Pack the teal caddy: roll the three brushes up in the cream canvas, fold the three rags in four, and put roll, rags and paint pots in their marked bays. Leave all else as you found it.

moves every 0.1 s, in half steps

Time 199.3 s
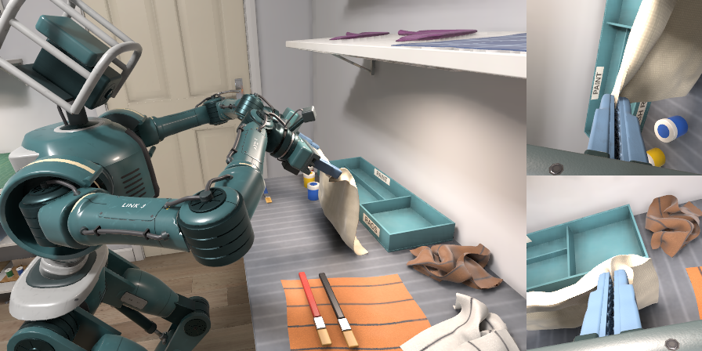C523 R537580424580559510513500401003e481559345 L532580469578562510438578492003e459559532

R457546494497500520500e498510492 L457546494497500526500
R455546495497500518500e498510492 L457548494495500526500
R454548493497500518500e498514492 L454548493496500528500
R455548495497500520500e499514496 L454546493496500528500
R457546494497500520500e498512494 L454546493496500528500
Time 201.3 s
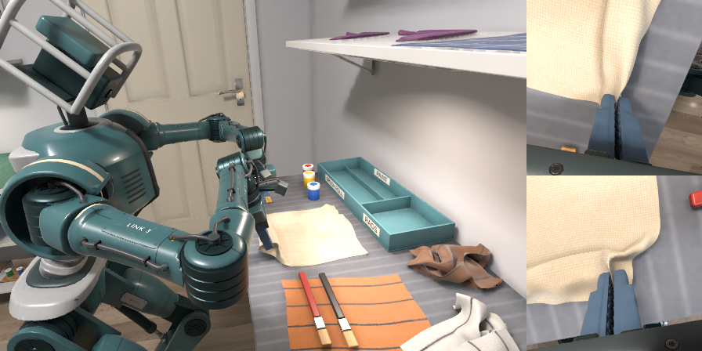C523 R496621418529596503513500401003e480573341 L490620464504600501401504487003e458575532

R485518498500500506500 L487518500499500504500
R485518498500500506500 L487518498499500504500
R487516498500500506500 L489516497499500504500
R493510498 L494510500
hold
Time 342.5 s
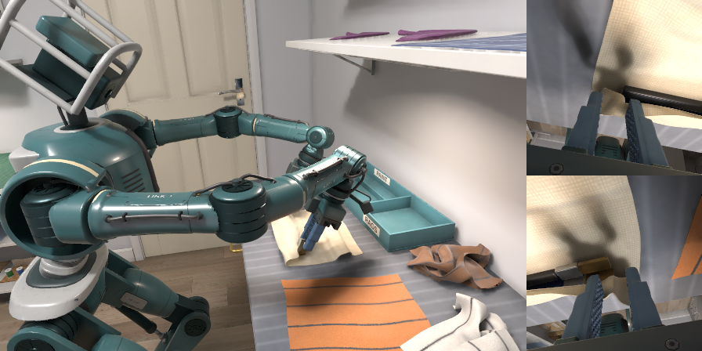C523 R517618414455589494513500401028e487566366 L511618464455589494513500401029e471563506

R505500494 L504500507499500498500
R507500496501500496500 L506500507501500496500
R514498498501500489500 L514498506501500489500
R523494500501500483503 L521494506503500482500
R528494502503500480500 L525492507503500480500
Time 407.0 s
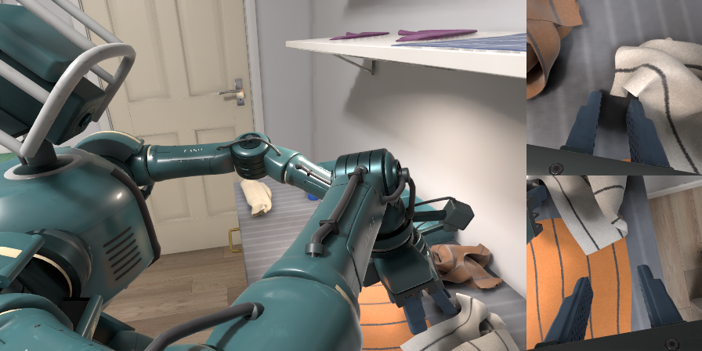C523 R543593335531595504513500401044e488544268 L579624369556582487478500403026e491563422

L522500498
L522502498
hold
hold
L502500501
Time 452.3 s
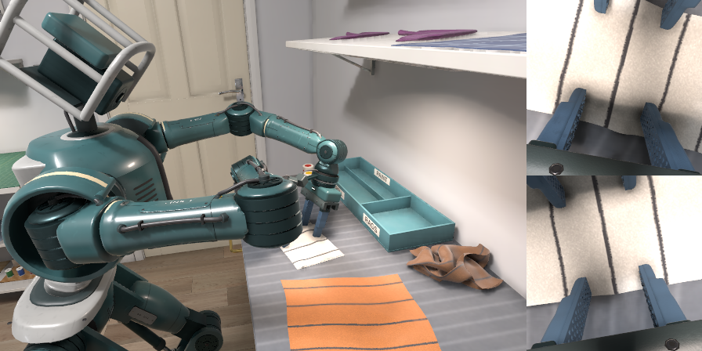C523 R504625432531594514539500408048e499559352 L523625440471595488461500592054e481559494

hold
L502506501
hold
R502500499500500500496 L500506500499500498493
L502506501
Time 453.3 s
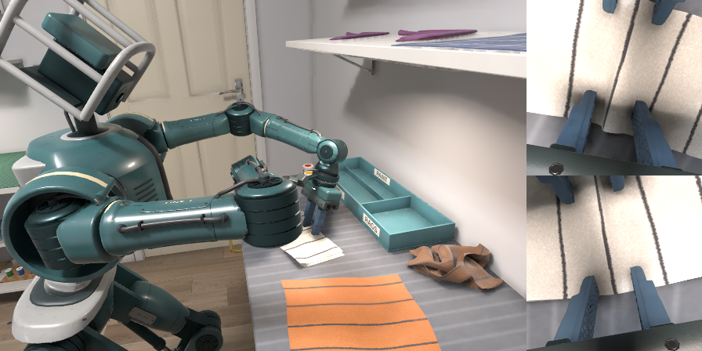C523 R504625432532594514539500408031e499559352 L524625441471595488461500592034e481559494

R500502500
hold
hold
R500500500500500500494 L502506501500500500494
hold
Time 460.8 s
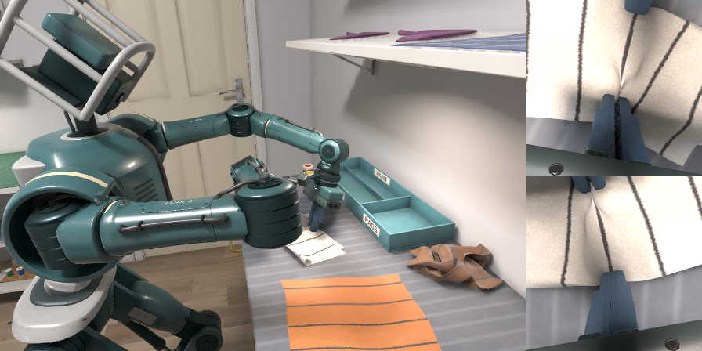C523 R504626432531594514539500408000e499559352 L525625441471595488461500592002e481559493

R498486499 L500504500
R495474497500500500510 L500504500502502499510
R497480497 L498504501502502499507
R499492498500500500519 L498504499500500500510
R500498500 L498504499
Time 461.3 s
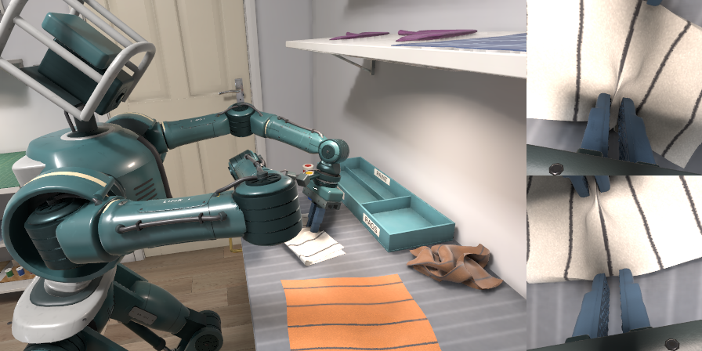C523 R504622432532594514539501408017e498557351 L525625441471595488461500592014e481559493

R500498500500500500512 L495504497500500500513
R500498500
R500498500500500500509 L498504499500500500509
R500498500 L496504499
R500498500500500500510 L496504499500500500510
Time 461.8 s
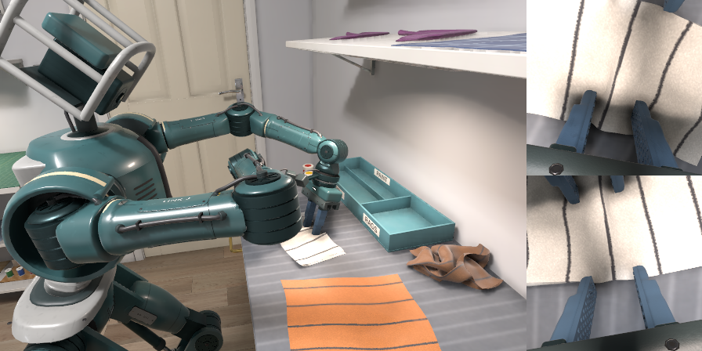C523 R503621432532594514539501408037e498557351 L524625441472595488461500592035e481559494

L495504497
R499498498500500500510 L498504499500500500510
L496504499
R500498500 L496504499
L493504498
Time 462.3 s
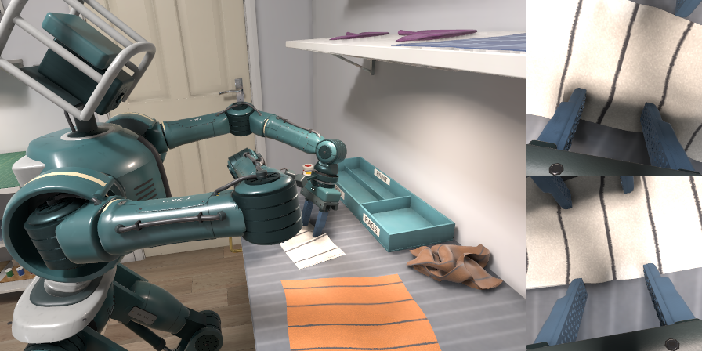C523 R503620432532594514539500408056e498557351 L523625440472595488461500592054e481559494

L491504497
L491504497
L491504497
L489504497
L488502495
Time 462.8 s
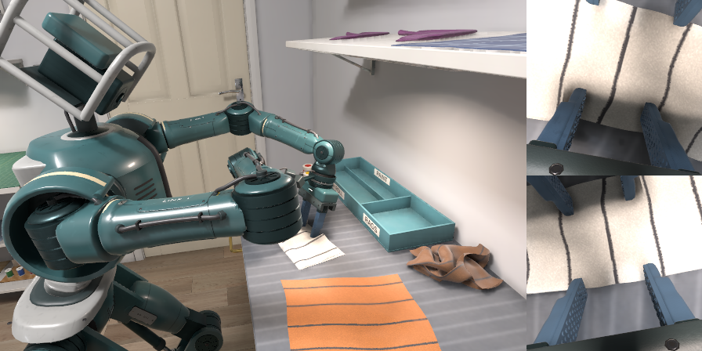C523 R503620432532594514539500408056e498557351 L522625440472595488461500592054e481558495

L490502495e500494500
L493502496e498490501
L495494497e500494500
L498486499
L500480500
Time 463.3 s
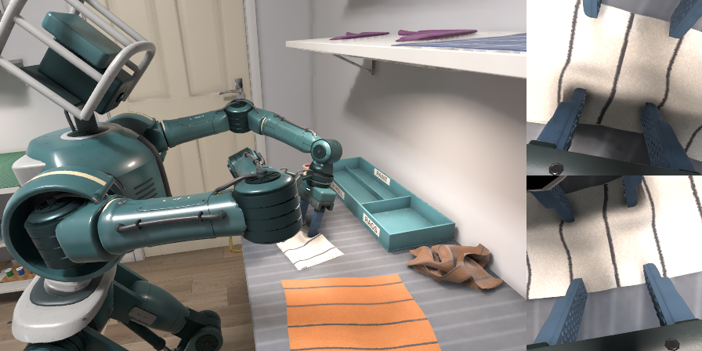C523 R503620432532594514539501408056e498557351 L520623439472595488462500592054e481557496

L502480501
L502488501
hold
hold
R507514504 L501510498
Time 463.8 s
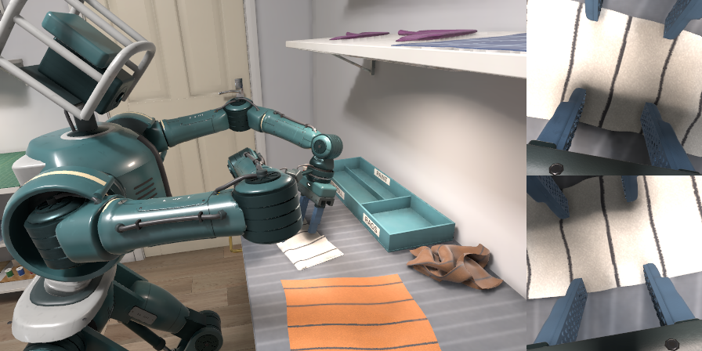C523 R503620432532594514539500408056e498557351 L520621439472595488461500592054e480556496

R513526509 L503522495
R511522507 L503522497
R505512503 L502514499
R500508500 L500508500
R500508500500500500497 L500508500
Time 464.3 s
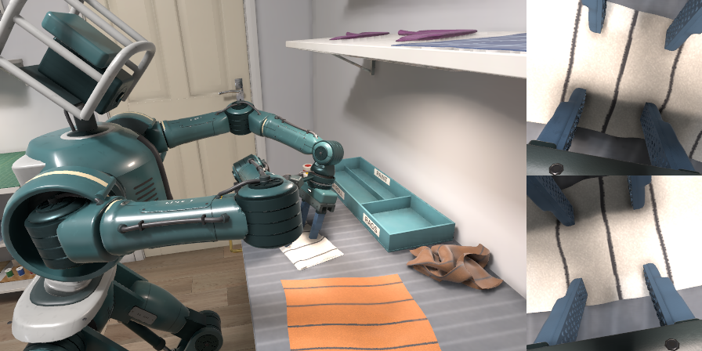C523 R505625433532594514539500408056e499560352 L521625438472595488461500592054e481558495

R500506500
hold
hold
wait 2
R500502500501500502490 L500508500500500500490
hold
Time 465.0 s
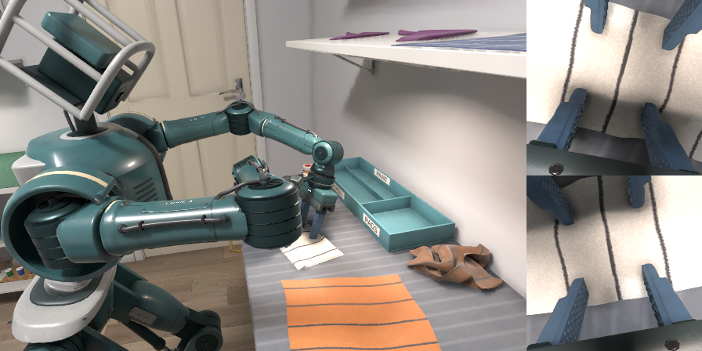C523 R505626433532594514539500408051e499560352 L521625439472595488461500592050e481558495

hold
R499502502500500500500 L500506500498500501497
hold
L500508500500500500500
R500502500500500500490 L499508498500500500490
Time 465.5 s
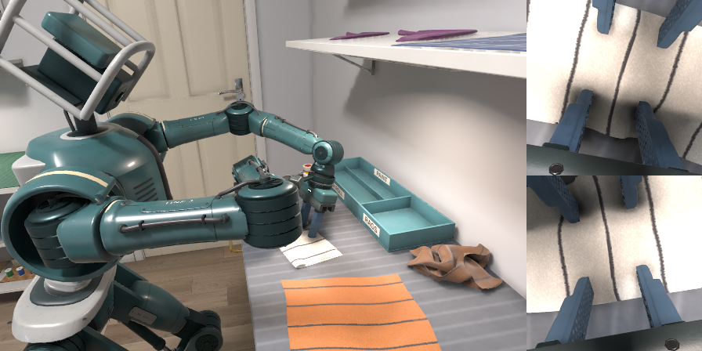C523 R505626433532594513539500408043e499560352 L521625439472595488461500592042e481558495

hold
hold
R501502502501500502497 L500508500500500500497
hold
hold
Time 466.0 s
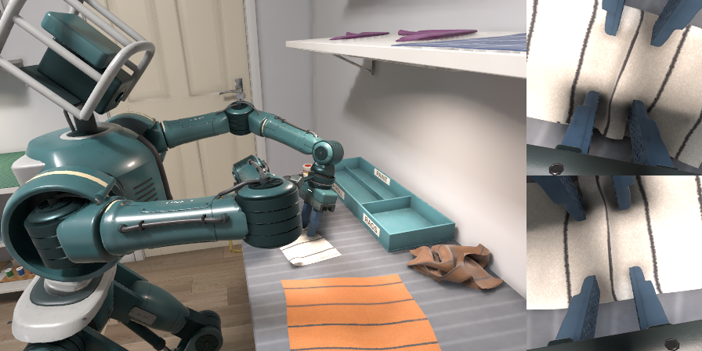C523 R505626433531594513539500408030e499560353 L521625439472595488461500592030e481558495

R502502499502500499490 L500508500500500500490
hold
hold
R501502502
R501502502500500500490 L499508498498500501490
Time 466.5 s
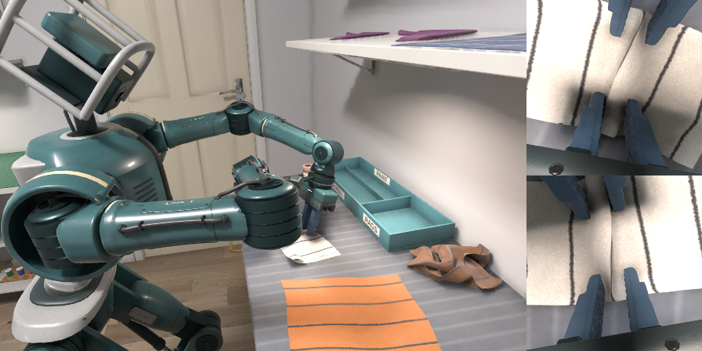C523 R505626433532594514539500408021e499560352 L521625439472595488461500592021e481558495

hold
R500502500500500500497 L499508498500500500496
L499508498
hold
R502502499501500502495 L499508498500500500494
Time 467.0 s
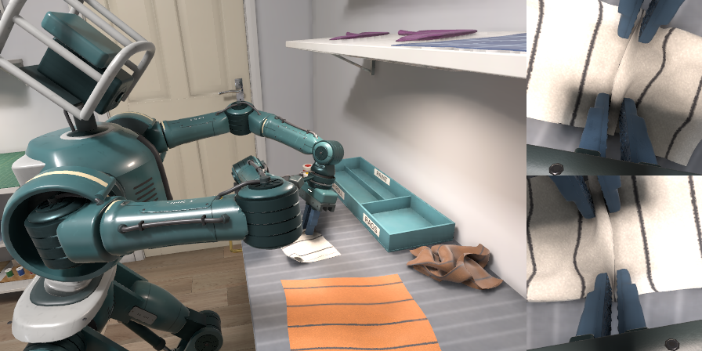C523 R505626433532594514539500408008e499560352 L521625439472595488461500592012e481558495

L499508498500500500494
L499508498500500500495
R500502500 L499508498498500501495
hold
hold
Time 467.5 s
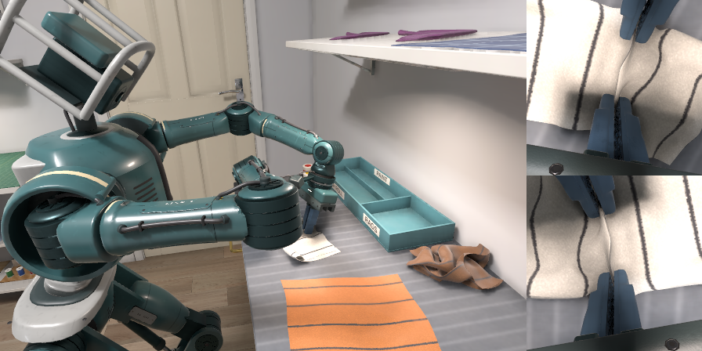C523 R505626433531594514539501408003e499560352 L521625439471595488461500592003e481558495

hold
L499508498500500500490
hold
hold
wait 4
R500494500 L499500498
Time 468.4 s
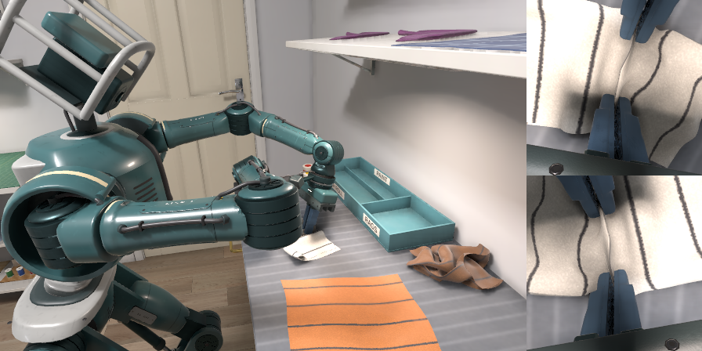C523 R505626433531594514539501408003e499560352 L521625439471595488461500592003e481558495

R500488500 L499492498
R500482500 L500486500e498488501
R500480500 L500482500e498480499
R500476500 L500476500e499484498
R502472499 L502470499
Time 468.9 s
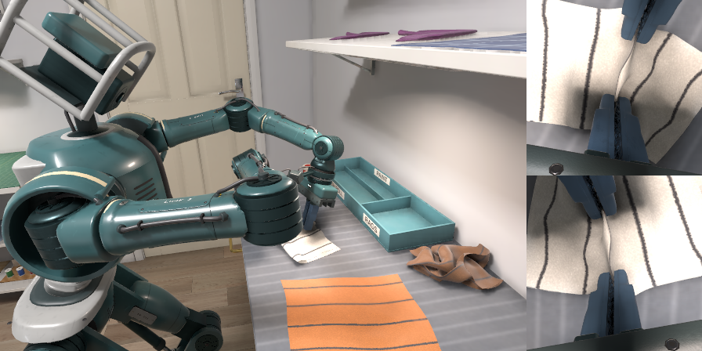C523 R505621433531594514539501408003e499558352 L521621438471595488461500592003e481555495

R500468500 L501468502
R500468500e496476501 L500468500
R500468500 L500468500
R500468500 L502468499
R500468500 L502468499
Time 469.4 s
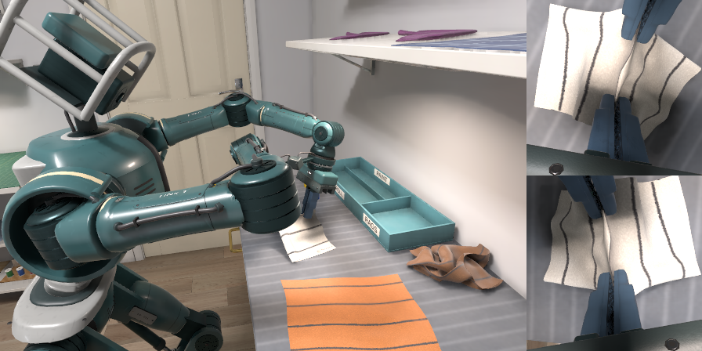C523 R505612433531594514539501408003e498552351 L521612438471595488461500592003e480552495

R500470500 L500468500
R500468500 L500468500
R499468498 L501468502e497480497
R499470498 L500470500e496478495
R500472500 L500472500
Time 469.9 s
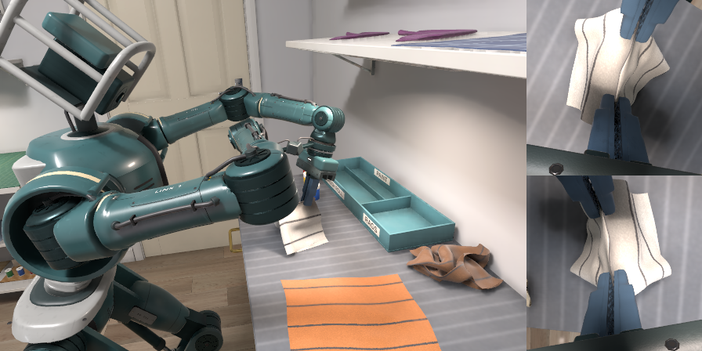C523 R505603433531594514539501408003e497548350 L521603438471595488461500592003e479547495

R500482500 L501482502
hold
L502500499
hold
hold
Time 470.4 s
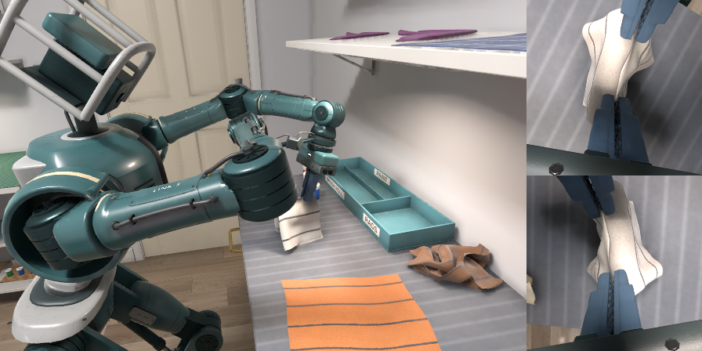C523 R505601433531594514539501408003e497547350 L521600438471595488461500592003e479546494

R498500501
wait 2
R500500500
R500498500498498501500 L501498502
R503490497498492501500 L501488504500492500500
R506478492500484500500 L501478504500484500500
R507474489502480499500 L501474504500480500500
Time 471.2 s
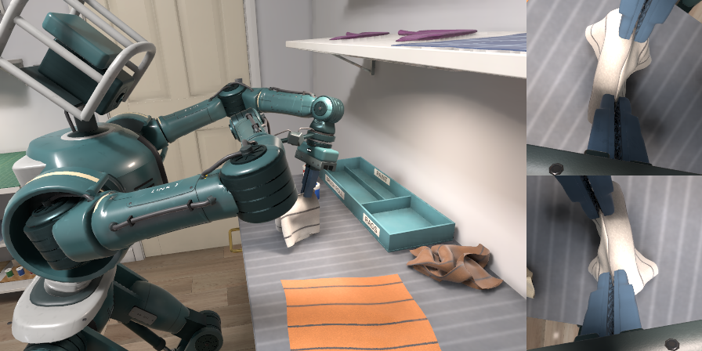C523 R506598432530594516546500411003e496547349 L521597439472595486454500589003e478545495

R508476491500480500500 L501474504500480500500
R512478492498476499500 L504478505499476498500
R516482489497470497500 L506482505497470497500
R517486489497468497500e496496478 L506486505495468497500e486486523
R520486490496468495500 L507486504495468497500
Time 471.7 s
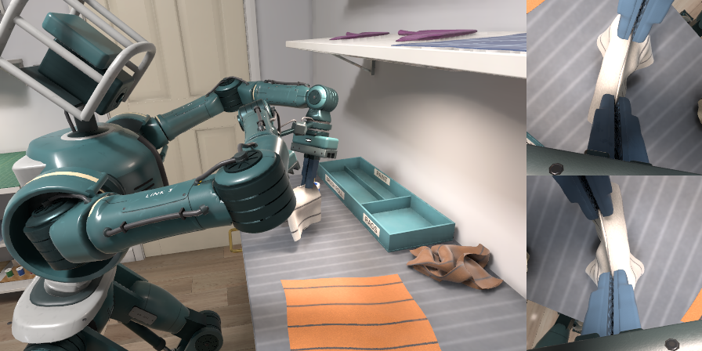C523 R510593429527594521568498427002e495546343 L522592440479595477433503574003e475542500

R524486491496470495500 L511486503496468495500
R526488490494470493500 L515488502496468493500
R531488491493468492500 L516488504494468493500
R531490491495468491500 L516488504494470493500
R529492493495472491500 L517492501495472491500
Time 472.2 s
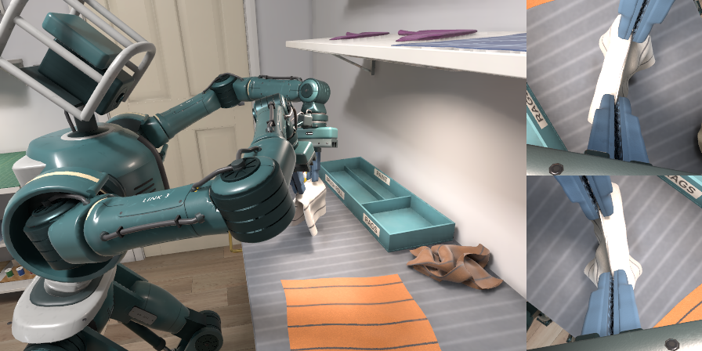C523 R518589427526593525586490450002e494547339 L526589441493595468414511551003e472540506

R529494493495478489500 L516494499495476489500e486488517
R530494495495480489500 L517494501495478489500e486486515
R528494496495480489500 L517494501495480489500
R528496496496480487500 L517496501495480489500
R529496498496478487500 L517494501495478489500
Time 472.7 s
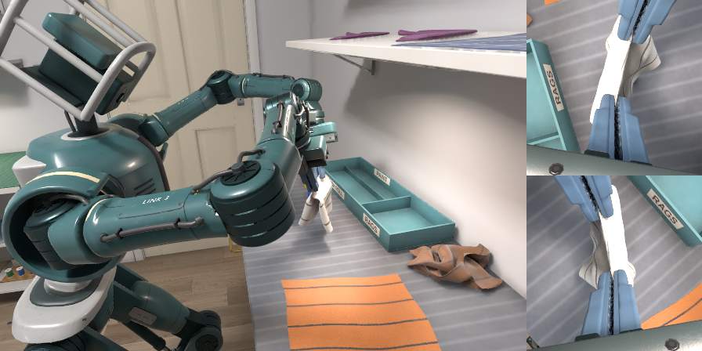C523 R525588426530592526592479467002e494548338 L530588441508593464408521533003e468537511

R534494496496478487500 L521494502496478487500
R539494497497480484500 L527494500497480484500
R539494499497480482500 L529496500497480484500
R539494499497480482500e499498496 L527496500497478484500
R539494499497480482500e498498494 L528494502497478482500
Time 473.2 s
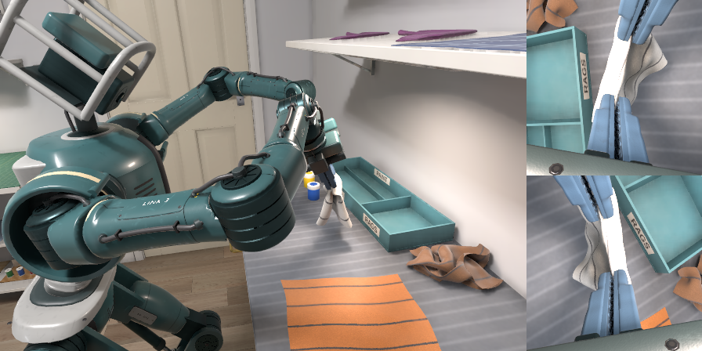C523 R536586425538587530592463489002e494549337 L538586441531589465408537511003e466535512

R544494500499478482500e498502492 L530492502497478482500
R554494501500478479500e501510496 L540494503498478480500e496480487
R563492502501478477500 L551494502501478477500
R568492503501478475500 L555494503503478474500
R568494505501480475500 L556494504501478475500
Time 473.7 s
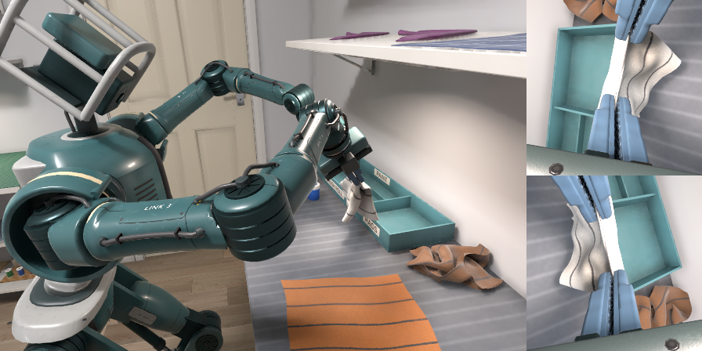C523 R551585425547580538585447506002e495552337 L549585442553581473416553495003e466530508

R567496507502486479500 L558496506500484479500
R565498508503490480500 L559498508503490482500e515498473
R563498508503492482500 L559502510504492484500e516502470
R563502508504494484500 L559502508502494485500e517510474
R561506509502498487500 L557508510500496487500
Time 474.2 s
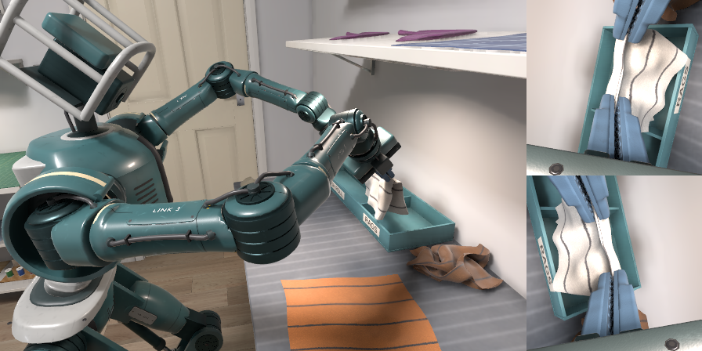C523 R570585428556569545572432514002e497556341 L567584444569570481428568488003e470531501

R557512510502500491500 L558512512501498489500
R555514509502500493500 L556514513502498493500
R555516509502500493500 L555516511502498493500
R550522508 L551524510
R546530507501502498500 L547532511
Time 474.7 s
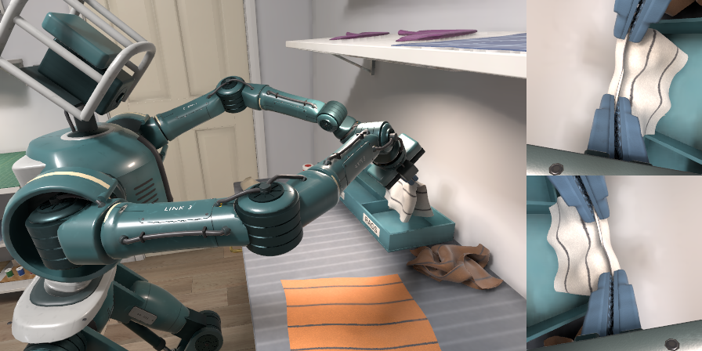C523 R585590430559566546569429513002e499561351 L582590447573566482431572487003e477541495

R546534507 L545534510
R543532506 L540532509
R526520503 L525520507
hold
hold
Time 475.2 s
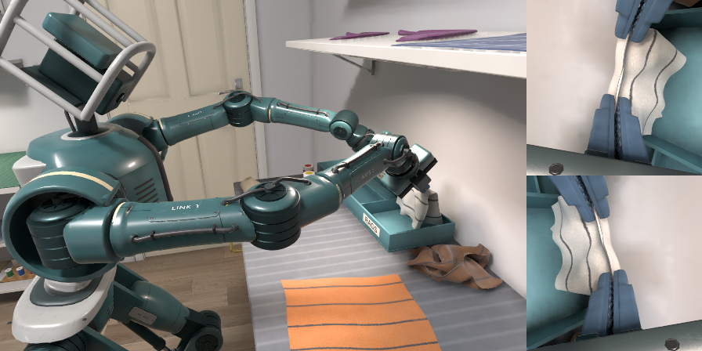C523 R592595432560565546569428513002e499565360 L589595448573566482432572487003e481550490

hold
hold
hold
hold
hold
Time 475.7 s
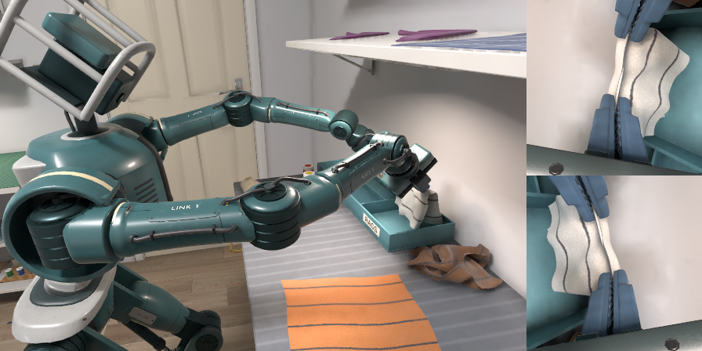C523 R592595432560565546569428513002e499565360 L589595448573566482432572487003e481550490

hold
R496506499 L494508502
R491514498e500498487 L490516501e497490505
R491518497 L489518499
R491516497 L489516499
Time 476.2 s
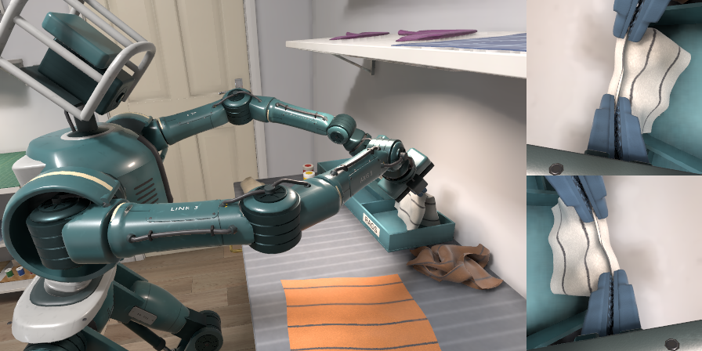C523 R590598431560565546568428512002e499565358 L587598447573566482432572487003e480549491

R489518497 L489518499
R489518497 L488518501
R487518498498500501500 L485518498501500502500
R484520496499500502500 L483518499
R482520495 L480520497499500502500
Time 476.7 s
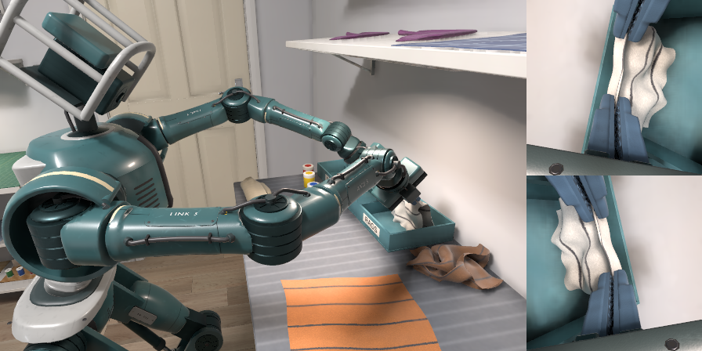C523 R586603431559566546569429513002e499567354 L583603447572567482431571488003e480548493

R482520495499500502500 L480522497499500504500
R482520497499500504500 L482520497
R482522497499500504500 L483520499501500504500
R484520496497500505500 L483518499500500506500e499508511
R484518496498500509500 L485518498498500509500e500516513
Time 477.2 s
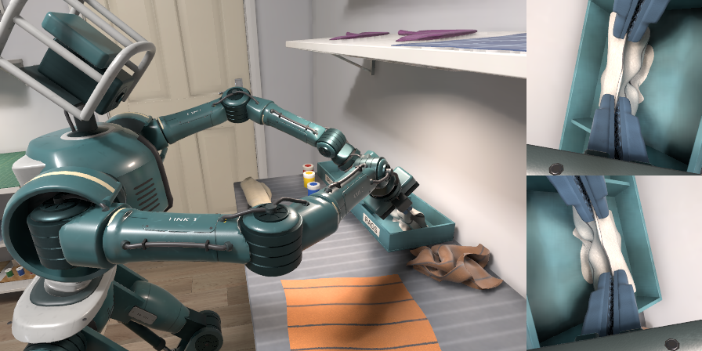C523 R581609430556569545572432514002e499569350 L578608446569570481428568487003e479549495

R486518496498500509500 L487520498498500509500
R486520496498500509500 L487520498498500509500
R487520498498500509500 L485518498498500509500
R487518498498500509500 L485520498498500509500
R487520498496500514500 L487522498498500513500
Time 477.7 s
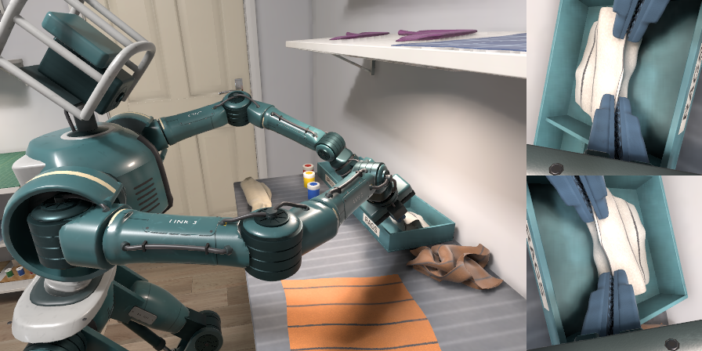C523 R578614429550574544578439515002e499571350 L575614445562575480422561486003e479551497

R489522497495500518500 L489522499497500518500
R491522498496500520500 L492522500496500520500
R493522496497500520500 L491522498496500520500
R495514497
R498504499499500504500 L498504499501498504500
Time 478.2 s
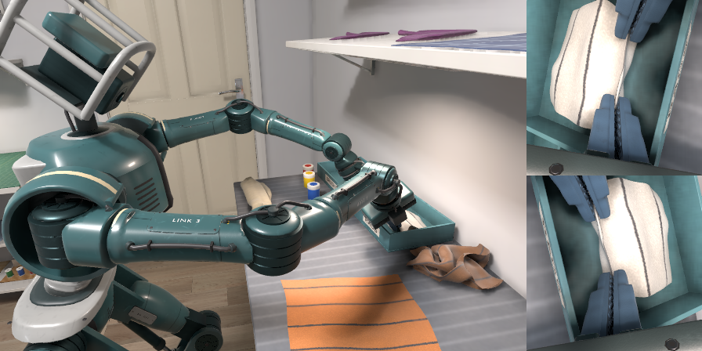C523 R575619429539582542586451516002e499572354 L573619445551583477414549485003e481557495

hold
L501500502500500500500
hold
hold
R504498499500502500510 L502496499500500500510
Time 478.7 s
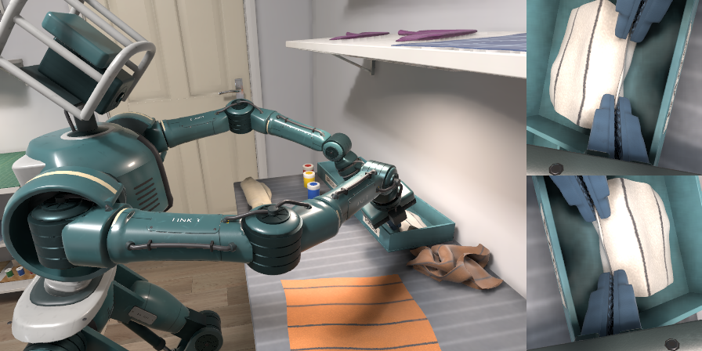C523 R575619429538582542586452516004e499572355 L573619445551583478414549485004e481557495

R506496498500502500515 L504496501500500500514
R505494503 L504496501
R503492503 L502494501
R498484499 L498484501501500502500
R494474493499500502503 L492472502499500504503
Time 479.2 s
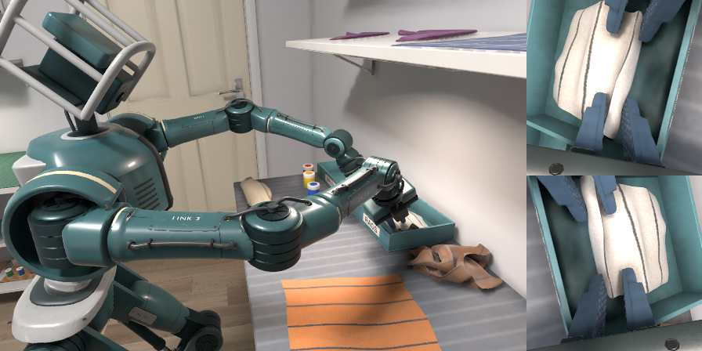C523 R576617429538582542586452515017e499571355 L573617445550583478414548485017e481556495

R491468492497500505500 L488466503499500504500
R490468495499498504508e503476495 L489468505499500504508
R493468490500498506500 L492468507500500506500
R498468486498500507508 L495468510500500506508e496482501
R500468487498500507500 L495468512498500507500e496482501
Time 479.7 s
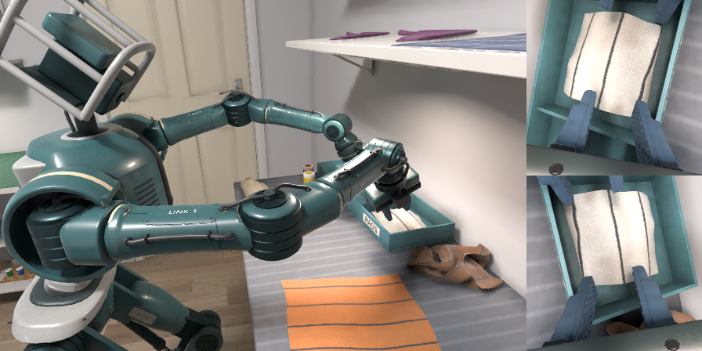C523 R574608426534585541589457516036e499565354 L571608447546586477411544484036e479552496

R499468488498500509508 L496468514498500509508
R499468488498500509500 L496468514498500509500
R499470490498500507500 L495470510498500507500
R500482494499500504500 L496482507
hold
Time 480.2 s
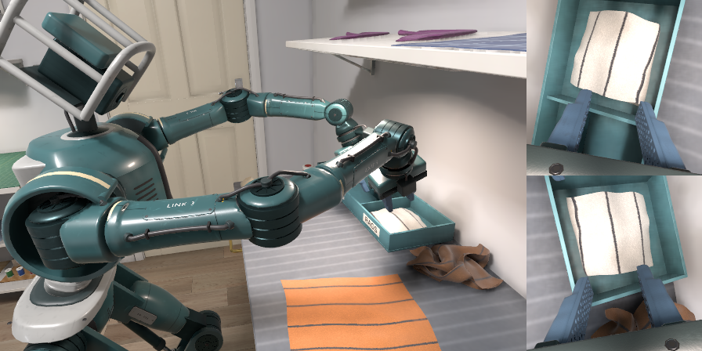C523 R574600423528587540591463517044e499561356 L569600450541588476409538484044e479549497

hold
hold
R495498462499502498500 L491498478500502500500
R489494422499506498500 L484496455498506501500
R488492403501508498500 L481492443498508501500
R486494410501506498500e480496412 L480494446498508501500
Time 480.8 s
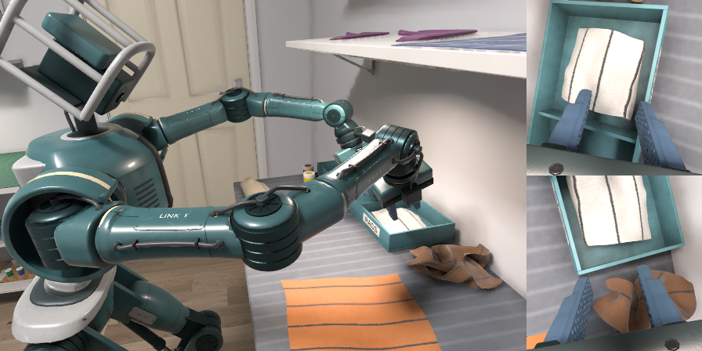C523 R572599409531587539591461513044e497562342 L566599442539588474408537487044e479548495

R487494412499506498500 L480496447498508499500
R488492410499506498500 L480496446498508499500e503488482
R488494410499506498500 L480494446498508501500
R488494418500506500500 L481494451498508501500
R492498450500504500500 L489498470
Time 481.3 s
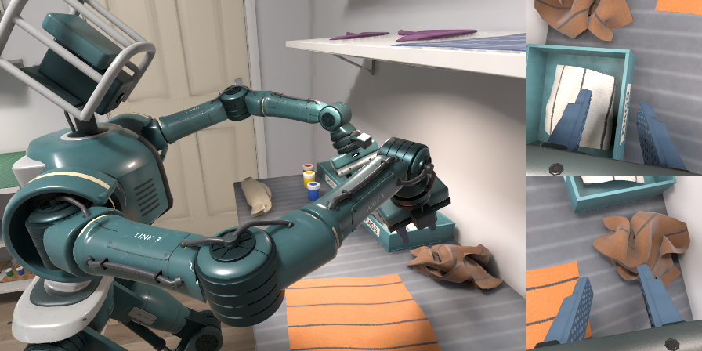C523 R569597385535586537591460508044e490562322 L561598428538587469407537493044e480546491

R497500484 L497500490
hold
hold
R478508469500502508500 L483508478500502506500
R455516438500504515500 L464516454500504513500
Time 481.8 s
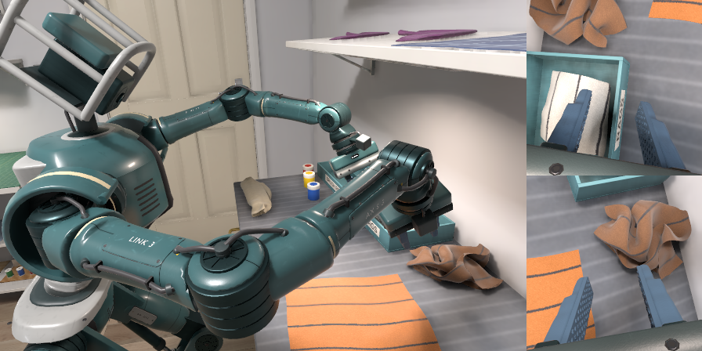C523 R568598383535586537591460507044e488562318 L560598426537587469407537493044e480546489

R447518426499504517500e461500445 L456518444499504517500
R446518430499502519500 L457516448499504517500
R448518430499502519500 L458518450499504517500
R447520428499504519500 L457518446499504517500
R447518428499504519500 L457516446501504516500e504504463
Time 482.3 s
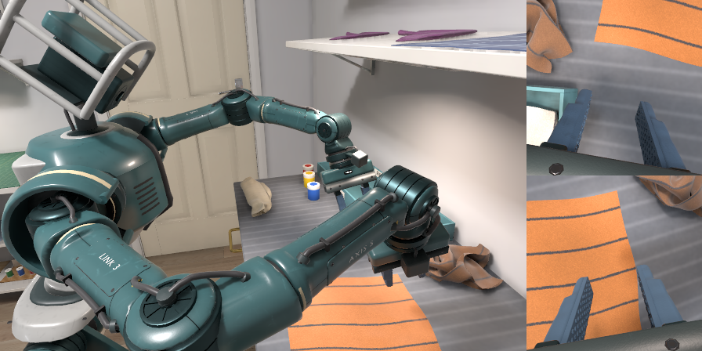C523 R552603361520591535597478503044e477564304 L547603410520592467402520497044e482548482

R448518430499504519500 L457516448501504516500e503504462
R448518430499502519500 L457516448499504517500e504510463
R445518429497502520500 L457518448499504517500e504514463
R445518429497504520500 L457518448499504517500e503514462
R452516435499504517500 L461516451498502515500
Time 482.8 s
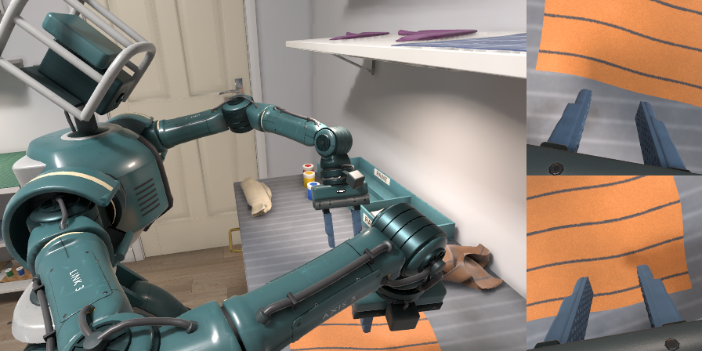C523 R537608341505594534600495500044e465565295 L535608396504594466400504501044e483551471

R470510461499502511500 L476510469498502509500
R490504488499500504500
R500500500 L501500502501500502500
hold
hold
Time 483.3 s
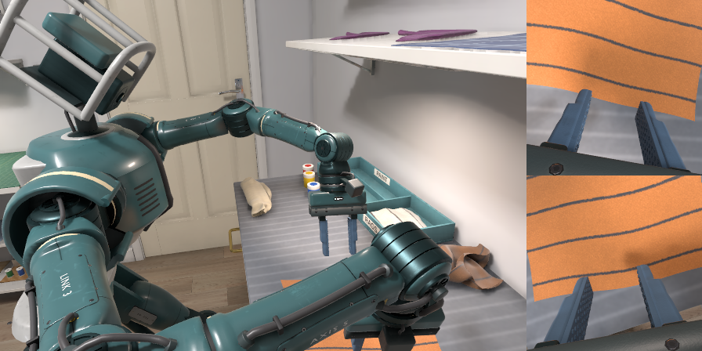C523 R533609337500594534600500499044e462566293 L532609392499594466400500501044e483552468

R499528498500500500503 L501526496500500500503
R499556496500500500504 L502554493500500500504
R500568494 L503566491
R501562496e498510499 L504560493
R499542498e498502499 L503540495
